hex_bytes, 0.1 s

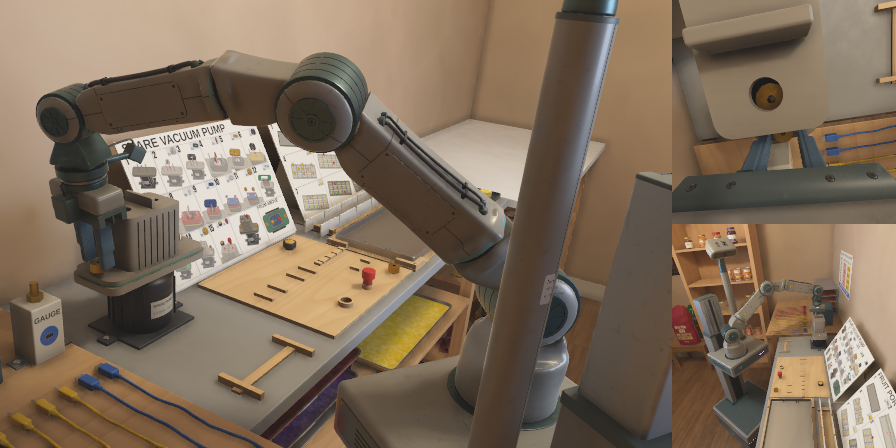R -327 407 851, 6 99 11, 83 1 -56, 32. Base. Camera 563, 3 35 93, 100 -9 0

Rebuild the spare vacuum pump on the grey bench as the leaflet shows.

7F77FE7F2803803552B50800800800
